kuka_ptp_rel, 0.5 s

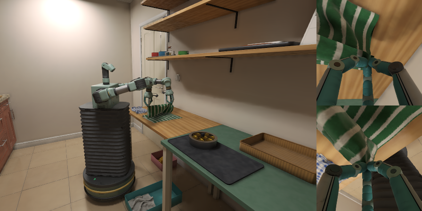R joints 108 4 -96 93 -96 94 8, 418 93 144, -8 11 -99, -64 -77 -3, 3, tips 0 -13 142, 7 -1 145, -7 -2 145. L joints 104 30 -100 65 -116 101 83, 660 246 144, 19 1 -98, 17 99 4, 3, tips 0 6 146, 10 -6 141, -6 -8 146. Torso joints 260. Base. Camera 632 -1552 546, -6 97 -24, 100 7 1

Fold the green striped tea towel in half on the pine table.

R: PTP_REL {A1 -5.68, A2 6.60, A3 -1.60, A4 0.43, A5 -0.55, A6 -4.07, A7 -5.05}
R: GRIP(16.5)
L: PTP_REL {A1 -5.28, A2 -5.13, A3 1.69, A4 -5.42, A5 -1.01, A6 -5.74, A7 3.03}
L: GRIP(15.2)
